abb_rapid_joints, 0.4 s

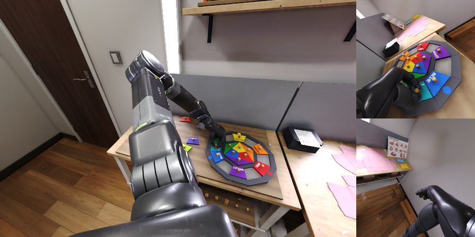R joints 20 128 27 92 125 -90 17, 313 -385 552, 0 0 -100, 100 0 0, 96, tips 15 -12 123, 21 106 124, 4 106 125, -13 107 122, -28 104 102. L joints 19 111 -63 101 -9 25 95, 294 530 46, -3 -8 -100, -94 35 0, 5, tips 15 -36 125, 24 -57 125, 6 -56 125, -10 -41 62, -21 -39 57. Torso joints 277. Base. Head 79 36. Camera 32 87 583, 12 80 -59, 98 -19 -5
T_ROB_R: MoveAbsJ [19.7,127.9,26.5,91.8,125.2,-90.0,17.4], vmax, fine, tool0;
T_ROB_R: g_MoveTo 96.0;
T_ROB_R: Set_thumb [14.9,-12.0,123.1];
T_ROB_R: Set_index [21.1,105.6,124.2];
T_ROB_R: Set_middle [3.9,106.3,125.3];
T_ROB_R: Set_ring [-12.6,106.7,121.6];
T_ROB_R: Set_little [-28.2,104.3,102.2];
T_ROB_L: MoveAbsJ [18.5,111.3,-63.0,101.1,-9.0,25.3,95.0], vmax, fine, tool0;
T_ROB_L: g_MoveTo 5.5;
T_ROB_L: Set_thumb [14.5,-35.8,124.6];
T_ROB_L: Set_index [23.9,-56.6,125.4];
T_ROB_L: Set_middle [6.3,-55.9,124.8];
T_ROB_L: Set_ring [-9.6,-41.0,62.2];
T_ROB_L: Set_little [-21.4,-39.2,56.9];
Set_torso [277.0];
Set_base [0.0,0.0,0.0];
Set_head [79.1,35.6];

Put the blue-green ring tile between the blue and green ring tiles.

T_ROB_L: MoveAbsJ [18.4,113.1,-62.3,101.9,-8.7,26.1,95.7], vmax, fine, tool0;
T_ROB_L: g_MoveTo 12.3;
T_ROB_L: Set_thumb [14.6,-32.0,124.7];
T_ROB_L: Set_index [23.9,-60.5,125.6];
T_ROB_L: Set_middle [6.3,-59.6,124.7];
T_ROB_L: Set_ring [-9.7,-40.7,62.4];
T_ROB_L: Set_little [-21.1,-39.2,57.3];
Set_base [0.0,-0.1,0.0];
